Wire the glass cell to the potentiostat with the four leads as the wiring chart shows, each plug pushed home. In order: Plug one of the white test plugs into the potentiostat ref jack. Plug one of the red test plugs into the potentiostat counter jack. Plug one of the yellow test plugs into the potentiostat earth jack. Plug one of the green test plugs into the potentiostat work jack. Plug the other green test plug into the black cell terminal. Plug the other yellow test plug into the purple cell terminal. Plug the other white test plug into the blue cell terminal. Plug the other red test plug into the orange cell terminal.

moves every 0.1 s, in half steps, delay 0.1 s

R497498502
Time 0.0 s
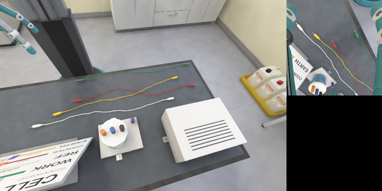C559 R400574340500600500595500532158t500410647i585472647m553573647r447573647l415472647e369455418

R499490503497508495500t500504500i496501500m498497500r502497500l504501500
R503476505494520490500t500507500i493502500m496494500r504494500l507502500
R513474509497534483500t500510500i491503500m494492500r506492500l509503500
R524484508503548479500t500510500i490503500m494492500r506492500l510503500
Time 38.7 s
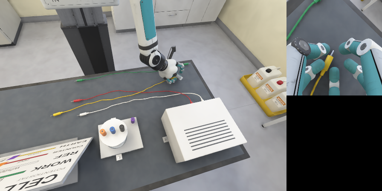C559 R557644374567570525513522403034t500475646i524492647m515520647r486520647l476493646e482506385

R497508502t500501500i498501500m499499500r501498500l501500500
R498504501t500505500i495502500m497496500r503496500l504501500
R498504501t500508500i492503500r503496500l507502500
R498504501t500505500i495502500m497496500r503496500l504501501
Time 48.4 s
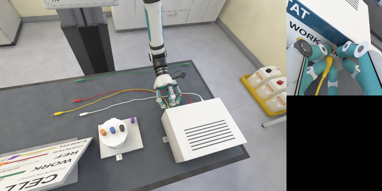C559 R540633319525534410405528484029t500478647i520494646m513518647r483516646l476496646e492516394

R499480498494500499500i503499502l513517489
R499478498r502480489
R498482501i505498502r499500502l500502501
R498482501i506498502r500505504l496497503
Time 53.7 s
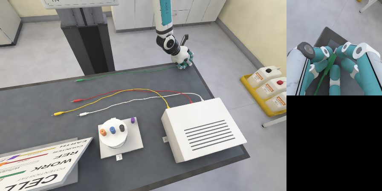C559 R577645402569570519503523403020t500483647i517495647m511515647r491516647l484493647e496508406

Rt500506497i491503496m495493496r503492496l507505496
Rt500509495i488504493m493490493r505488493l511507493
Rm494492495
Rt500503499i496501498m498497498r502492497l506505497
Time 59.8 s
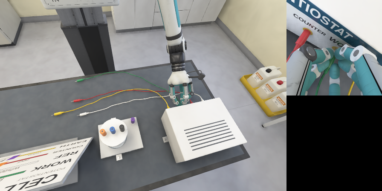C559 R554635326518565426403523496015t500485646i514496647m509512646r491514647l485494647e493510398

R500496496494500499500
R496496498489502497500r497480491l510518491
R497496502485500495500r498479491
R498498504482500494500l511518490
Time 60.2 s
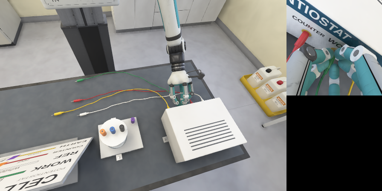C559 R554635326520558421403525494015t500485646i514496647m509512646r490514647l484494647e494511399

R498498504481500496500
R498498504482500494500l512519490
R498498501485500495500r499478490l512519489
R499498494489500497500
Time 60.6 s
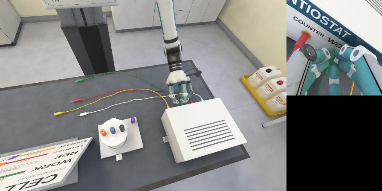C559 R555635326521548415404527491016t500485646i514496647m509512646r490514648l484495648e496516401

R500496488r499477489l513519489
R500496486
R502496485r500477488l513519488
R503496482l514519488
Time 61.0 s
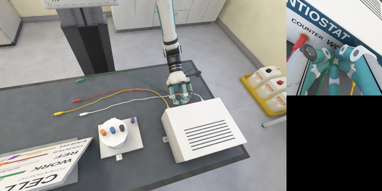C559 R555635325521547414404527491016t500485646i514496647m509512646r490514648l484495647e496517400

R503496482r500476488
R502496485r501476488l514519488
hold
Rr501475487l514520487
Rl515520487
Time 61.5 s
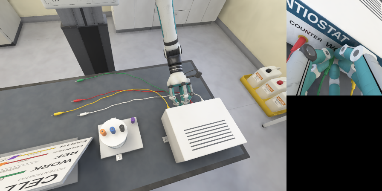C559 R555635324521548415404527491016t500485646i514496647m509512646r490514647l484494647e496517399

Rt500498500i503499500m501502500r500476487l513519487
R499496491493500497500t500494500i506498500m503505500r498479488l509518488
R500494496488500496500t500493500i507498500m504506500r496481488l507518488
R501492497485500495500t500495500r496482488l506518488
R501488497485500495500r496482489l507517489
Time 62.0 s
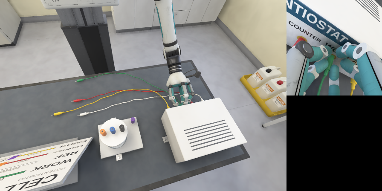C559 R555635323522542412405529490025t500478646i518494645m512517646r488516646l481495645e496519400

R499486498486500497500i505498501r497482490l508516490
R497484499486500497500i505498502l509515491
R499482498i505498502r499481491
R497484499i505498502r498488495l506511495
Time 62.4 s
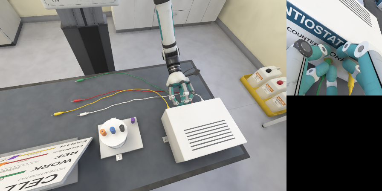C559 R555632323523534409405530487025t500478646i519494645m513518646r487510642l482500642e497520400

R497482499i506498502r499502502l499498502
R497480499i506498503r500505504l497494504
R498480501r501506504l497494503
R498480501t500497500i509497503m502502500r500508503l495494502
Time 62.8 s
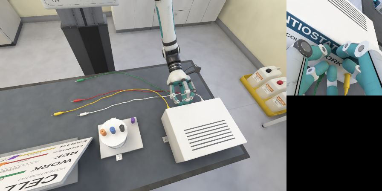C559 R555628323523534409405530487027t500478646i520493646m513518646r487515646l479495646e496517401

R497478502i510497503
R496476505i511497503
R495474515i503499500
R493470523i497501499r499501500l501500500
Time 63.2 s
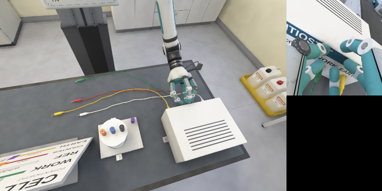C559 R555624324523534409405530487033t500475646i529491648m515520646r486520647l475492646e495513402

R490466532l501500500
R489466535i496501499
R493478523
R495492508
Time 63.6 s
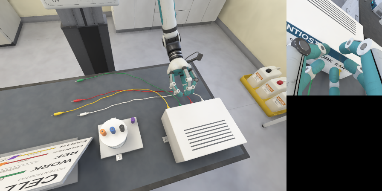C559 R553618331523534409405530487034t500475646i524492647m515520646r486520647l476492646e495506406

hold
hold
R487492506501490513500
R475488509504476528500
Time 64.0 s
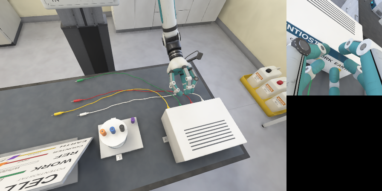C559 R553617331525535410405525484034t500475646i524492647m515520646r486520647l476492646e494504406

R463490509507468538500
R453494508508462547500
R445496511510454553500
R437498513509448556500
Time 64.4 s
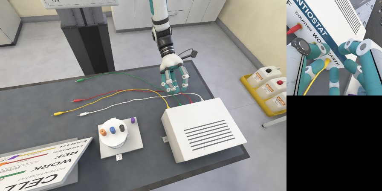C559 R542617333536553423413489452034t500475646i524492647m515520646r486520647l476492646e485492402

R433500514506446555500
R433500514505444553500
R433502514505442553500
R429504514502440553500
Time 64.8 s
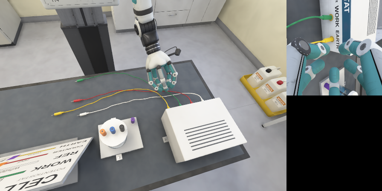C559 R527618337540571442453461421034t500475646i524492647m515520646r485520647l476492646e472480397

R429504514500438549500
R429502514499438548500
R427504515499436548500
R425506516501434547500
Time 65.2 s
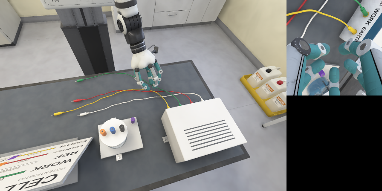C559 R511620340535585460512453412034t500475646i524492647m515520646r485520647l476492646e462474395

R425504516500434545500
R428504517498436542500
R442504513500448533500
R453504508501462525500
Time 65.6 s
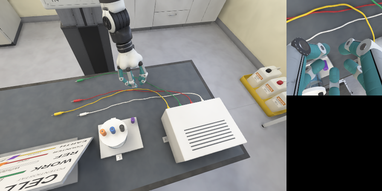C559 R497622344524593472561463430034t500475646i524492647m515520646r485520647l476492646e455470393

R460502508499468522500
R460502508499466522500
R453504511501460525500
R444504512504454528500
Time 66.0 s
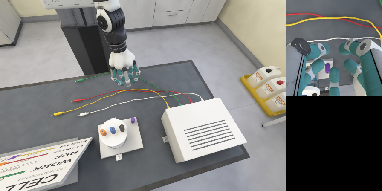C559 R486623346514597478584477451034t500475646i524492647m515520646r485520647l476492646e453470393

R437506513505448530500
R428508517505438535500
R422510518506432539500
R418510520509432541500
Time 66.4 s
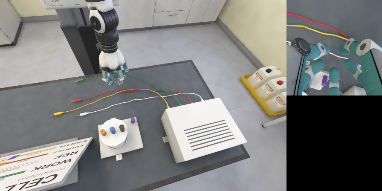C559 R472625349499599484600500490034t500475646i524492647m515520646r485520647l476492646e450469391

R418512520512432542500
R420514519515430543500
R423516520515432543500
R426516521518432543500
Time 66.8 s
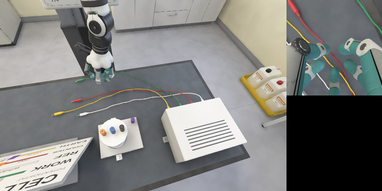C559 R454628353475596487586528543034t500475646i524492647m515520646r485520647l476492646e451472388

R430516520520432544500
R433518521521434546500
R437520520523434545500
R443520519524438542500
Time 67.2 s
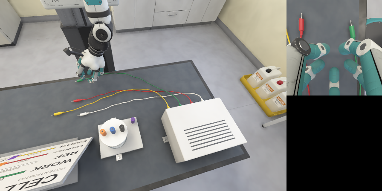C559 R438632357451585483539539583034t500475646i524492647m515520646r485520647l476492646e457479384

R448518516523444540500
R456516513520450535500
R465516512518456529500
R473516510516464525500
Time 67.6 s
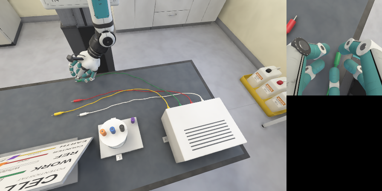C559 R428636359437574474494529596034t500475646i524492647m515520646r485520647l476492646e464488380

R481514507513472520500
R490508504506486510500
R497500502
hold
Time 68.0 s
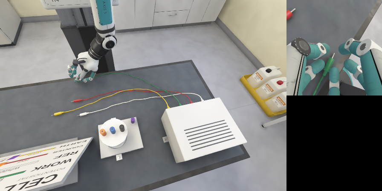C559 R426638360434569470479522595034t500475646i524492647m515520646r485520647l476492646e467493379

hold
R492514510
R487526517501498497500
R490524514
R494518506
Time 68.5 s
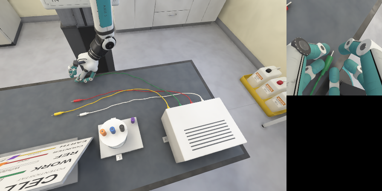C559 R425642362435570469479522595034t500475646i524492647m515520646r485520647l476492646e468497377

R498512501
R498508501t500501500i498501500m499499500r501498500l501500500
R498506501t500505500i495502500m497496500r503496500l504501500
R498506501t500508500m495493500r503496500l508502500
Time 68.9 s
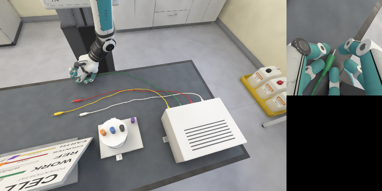C559 R425645362435570469479522595028t500478646i521493647m513518647r488518647l479493646e469499376

R498506501t500505500i495502500m497496500r503496500l504502501
R497506502t500505500i495502500m497496500r502496500l504502500
R497506502t500502500i497501500r500497500
Rt500503498i495502497m497495497r501495498l504503498
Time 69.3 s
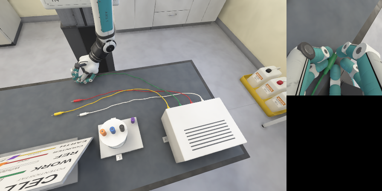C559 R425646362435570469479522595018t500483646i517495647m510514647r492515646l485492646e470501376

R498504501t500507497i491503495m494491495r503491496l508506496
Rt500508496i489504493m493490493r505489494l511507494
Ri491503495m494493495
R496500500t500502499i497501499m498498499r500493497l505505497
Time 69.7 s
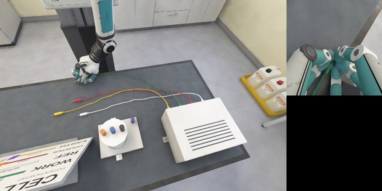C559 R425646362435570469479522595008t500488644i510496643m506508643r495514645l488493645e470501376

Rt500498501i502500502m501502502r498496500l500504500
Ri502500501r498496499
R498496501t500500501l501504499
R498492501t500501500i500501500m499500500
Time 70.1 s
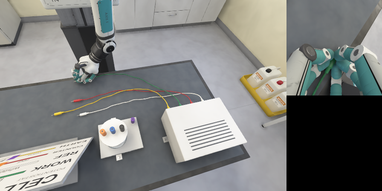C559 R425646362435570469479522595012t500486645i512496645m507509645r494515646l487492646e470501376

R498486501t500502499i497501499m498498499r500493498l504505498
R497480502t500505497i493503496m496494496r504489495l509506495
R497474502t500498501i502500502m502503502r497497501l499503501
R498470501r497497501l498504501
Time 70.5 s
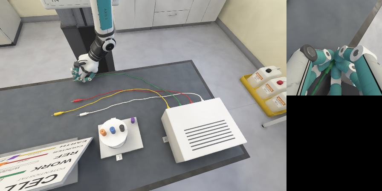C559 R425642362435570469479522595010t500488645i511496644m506508644r494514646l487493646e468497377

R498468501r496497500
R497470502t500499501r497495499l499505500
R498482501
R498494501r499494498l501505499
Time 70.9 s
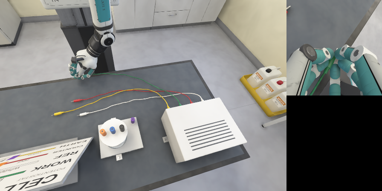C559 R425636362435570469479522595016t500485647i514496646m508512646r490515648l484493648e466491380

Rr499493498l502506498
hold
R497496499500502500500r500492497l503506498
R503486493497508495500l503507498
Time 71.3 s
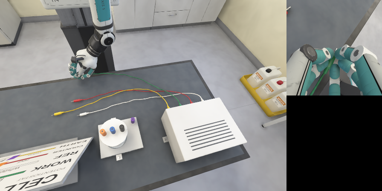C559 R425636362435570470479522595016t500485647i514496646m508512646r490515648l484493648e466491380

R512478485493516488500l503507497
R520472476491522482500r500491496l504507497
R527468464491526478500l504508497
R533462455487528472500r500490496l504508497
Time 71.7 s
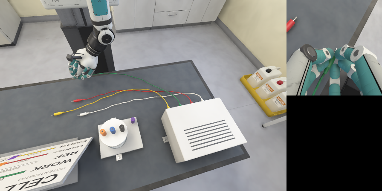C559 R431630355441577476501531595015t500485647i514496646m508512646r491514647l484494647e459482382

R539460450486530471500r500490496
R543458447487532468500l505509496
R544458446486532466500r500489496
R543458445486530466500
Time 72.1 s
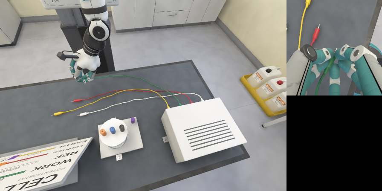C559 R442621343457588480532536588015t500485647i514496646m508512646r491514647l485494647e450472387

R545458444489528467500r500489495l505510496
R545458444488526465500r500488495
R545460444488526465500l506510496
R546460445488526465500
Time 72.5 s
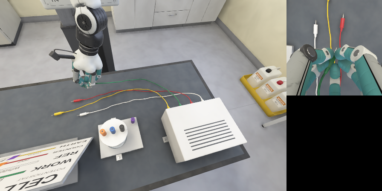C559 R453612330477595479558531575014t500485647i514496646m508512646r492514647l485494647e443467391

R546458445488524465500l506511496
R546460445487522464500r499487495
R547460443487522464500
R548462444485524465500l506512495
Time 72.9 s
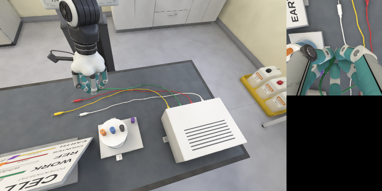C559 R465604317499596471578519560014t500485647i514496646m508512646r492513647l485494647e439464393

R549464446484524463500
R550466445484524463500r498487495
R549472446484526463500
R548482449482530464500r498486494l507513494
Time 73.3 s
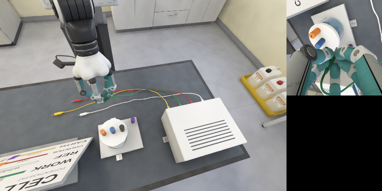C559 R476598306516591461590504544014t500485647i514496646m508512646r492513647l485494647e438464393

R545490455483532466500
R532498473487522475500
R514502489492512486500r497486494
R503506498496510493500l507514493
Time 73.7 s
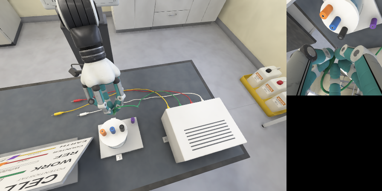C559 R483597299524583449595490528014t500485647i514496646m508512646r492513647l485494647e440467390

R503506498497510495500
R505504497495510496500r497485494
R507504496495508496500
R507504496495508496500r496485494l508515493
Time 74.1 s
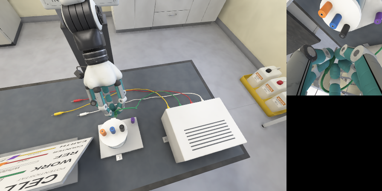C559 R485598297524580444597486521014t500485647i514496646m508512646r492513646l485494647e442468389

R504504495497508495500
R506510494496512493500
R509522492492520491500r496484494
R509534492492524491500
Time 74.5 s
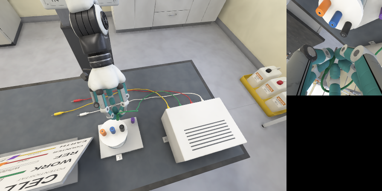C559 R487601295522577439598482512014t500485647i514496646m508512646r492513646l485494647e445471386

R507534496494518494500r495484494l508516493
R502524499495512496500
R498510501r495483494
Rl509516493
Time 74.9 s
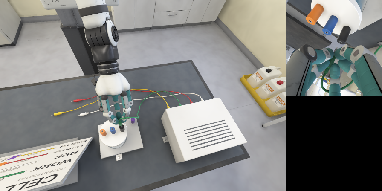C559 R488607294518574435598479503014t500485647i514496646m508512646r492513647l485494647e449475383

hold
hold
Rl510517492
R498500501r496482493
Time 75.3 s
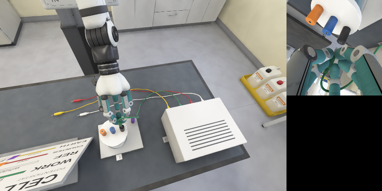C559 R488607294518574435598479503015t500485647i514496646m508512646r491514647l485495647e449475383

R499504503499500498500l510517491
R500506504498500497500r496481493
R500510504
R499510503r496481492
